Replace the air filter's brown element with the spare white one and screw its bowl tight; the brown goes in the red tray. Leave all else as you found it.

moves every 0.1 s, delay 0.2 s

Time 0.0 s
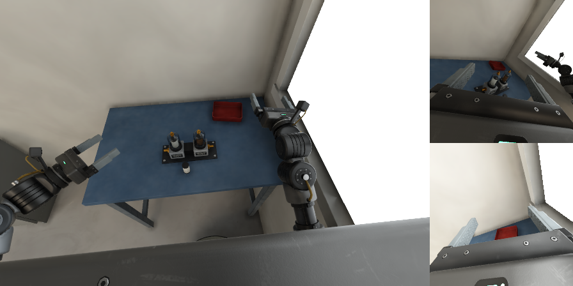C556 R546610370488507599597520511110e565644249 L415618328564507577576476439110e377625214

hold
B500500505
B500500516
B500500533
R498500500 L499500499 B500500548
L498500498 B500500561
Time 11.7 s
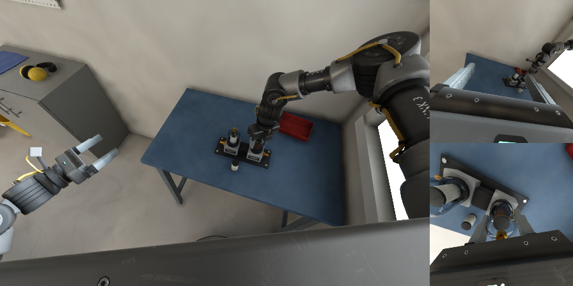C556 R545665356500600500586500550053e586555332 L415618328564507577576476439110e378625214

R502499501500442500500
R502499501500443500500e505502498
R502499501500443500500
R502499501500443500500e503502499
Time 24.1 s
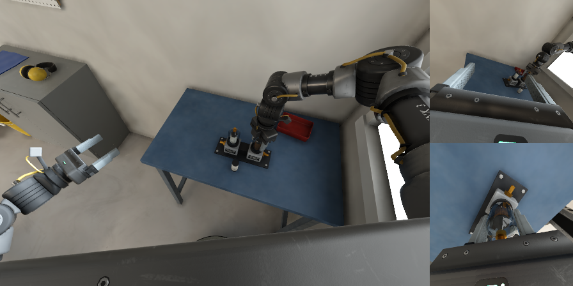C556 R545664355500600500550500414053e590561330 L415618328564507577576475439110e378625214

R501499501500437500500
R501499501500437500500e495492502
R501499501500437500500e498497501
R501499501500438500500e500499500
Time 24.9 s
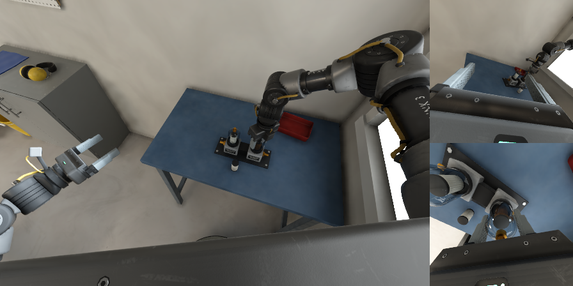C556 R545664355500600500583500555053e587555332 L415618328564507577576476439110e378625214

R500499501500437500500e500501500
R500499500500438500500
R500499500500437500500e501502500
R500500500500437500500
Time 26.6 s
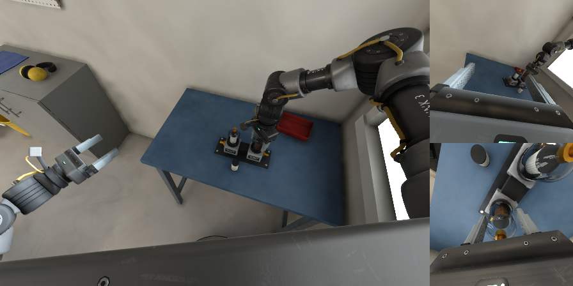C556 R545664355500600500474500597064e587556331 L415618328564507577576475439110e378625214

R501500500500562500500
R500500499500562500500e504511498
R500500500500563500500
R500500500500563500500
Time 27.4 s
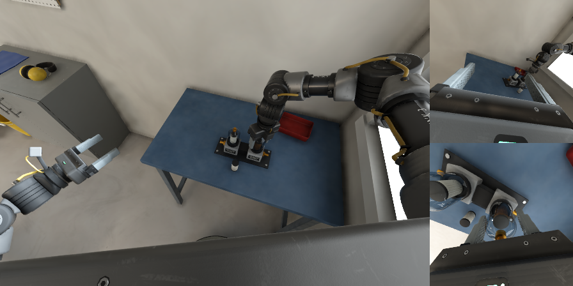C556 R545664355499600500595501530064e592565329 L415618328564507577576475439110e378625214

R500500500500563500500
R500500500500562500500e500509498
R500500499500562500500e501501499
R499500500500562500500
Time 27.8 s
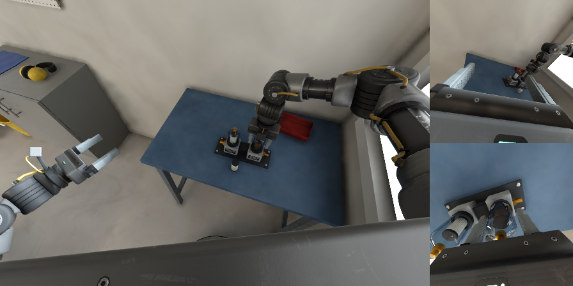C556 R545663356500600500587500451064e593570327 L415618328564507577576476439110e377625214

R500500500500562500500e500500500
R500500500500562500500e500500500
R500500500500562500500e499496501
R500500500500563500500e500499500
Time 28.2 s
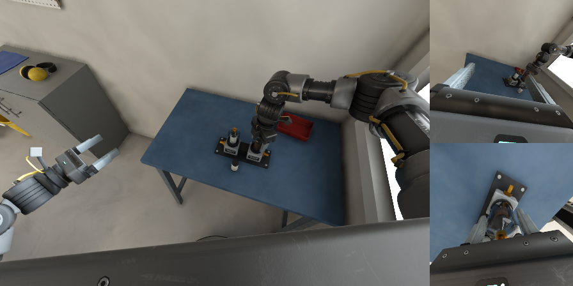C556 R545664356500600500524500403064e593572327 L415618328564507577576476439110e378625214

R500499500500562500500e500500500
R500500500500562500500e500500500
R500500500500562500500
R500500500500562500500e500499500
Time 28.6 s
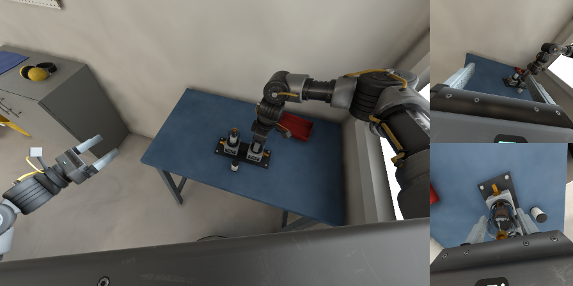C556 R545664356500600500446500416064e593571327 L415618328564507577576475439110e378625214

R500500499500559501500
R500500499500540501500e501499500
R500500500500518500500
hold
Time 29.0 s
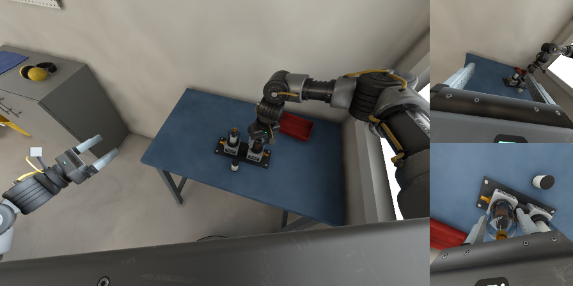C556 R545664355500600500401500489064e594572327 L415618328564507577576475439110e378625214

R500500500
hold
R501500500500498500460
R501500500500494500460
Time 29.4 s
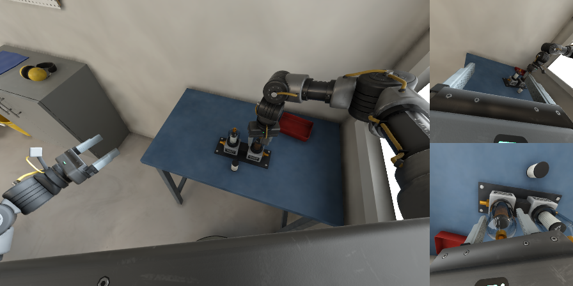C556 R545664356500600500400500496064e593571327 L415618328564507577576476439110e378625214

R500499500500481500460
R500499500500462500490
R500499500500446500490
R501499500500438500490e497487504
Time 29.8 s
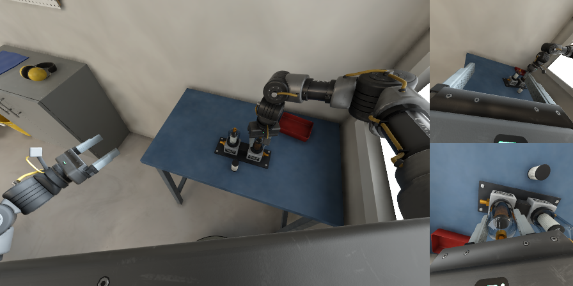C556 R545664356500600500401500487052e593571327 L415618328564507577576475439110e378625214

R501499500500437500500
R501499500500438500500
R501498500500437500500e495484505
R501498500500437500500
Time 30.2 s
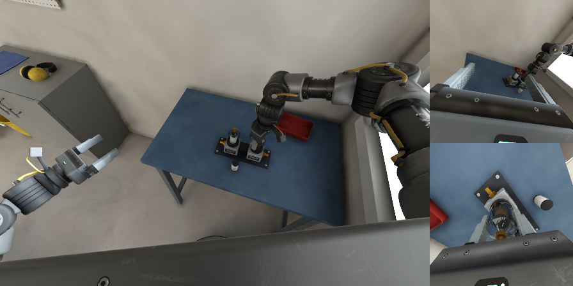C556 R545664356500600500444500417052e592566329 L415619328564507577576476439110e378625214

R501498500500437500500
R501498500500438500500
R501498500500438500500
R501498500500438500500e492483504
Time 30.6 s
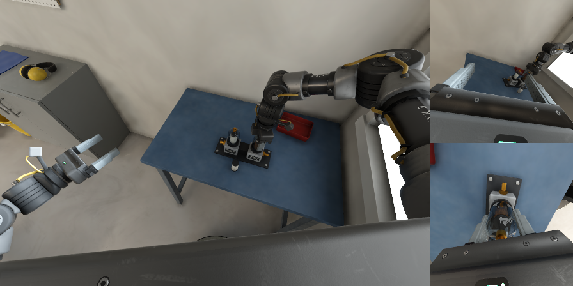C556 R545664355500600500512500401052e591562330 L415618328564507577576475439110e378625214

R501498500500437500500
R501497500500437500500
R501497501500437500500e497492501
R501497501500438500500
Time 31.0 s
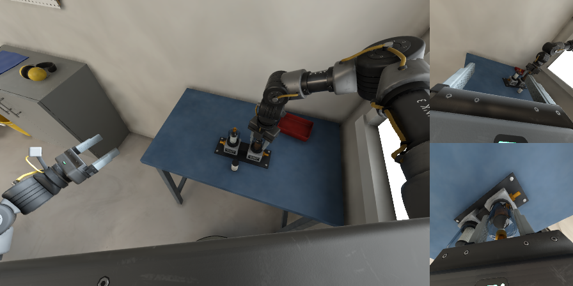C556 R545664355500600500586500449052e587555331 L415618328564507577576475439110e378625214

R501497501501439500500e501499500
R501497501501439500500e501498500
R500497501501437500500e501499500
R500497501501437500500e500496500
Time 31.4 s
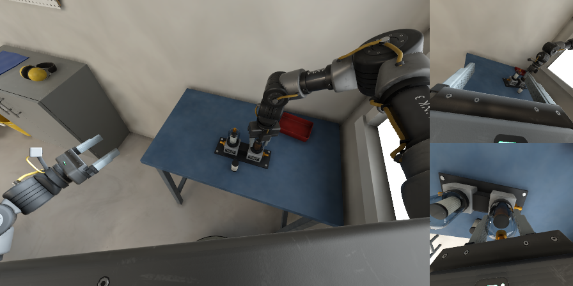C556 R545664355500600500596500527052e587555332 L415619328564507577576475439110e378625214

R500496501501437500500e501498500
R500496501501438500500e503499499
R500496500500437500500e502498499
R500496500500438500500e502499499
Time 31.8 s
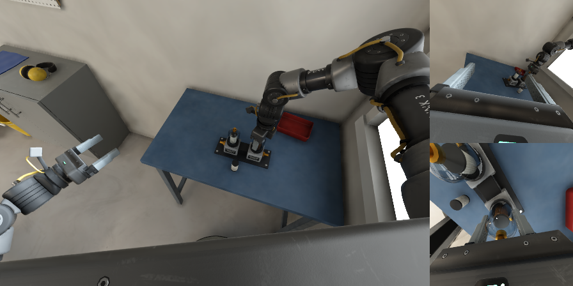C556 R545663355500600500555500583052e586554332 L415618328564507577576475439110e378625214

R500496500500438500500
R500496500500438500500
R500498500500449500500
R500500499500471500500
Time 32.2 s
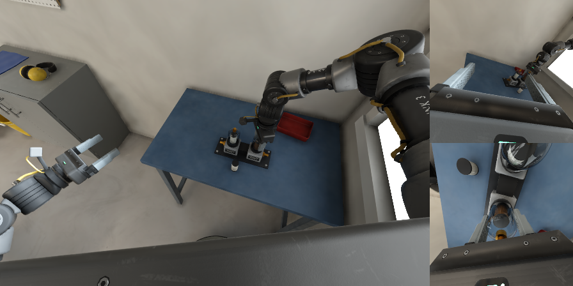C556 R545663355500600500477500597052e587554331 L415619328564507577576476439110e378625213

R500500500
hold
hold
R500492500500504500500
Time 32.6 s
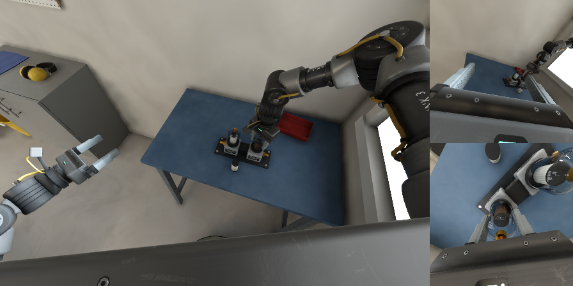C556 R545663355500600500436500577052e585551332 L415619328564507577576475439110e378625214

R500482500500507500500
R500469500500513500500
R500462499500516500500
R499456500500519500500
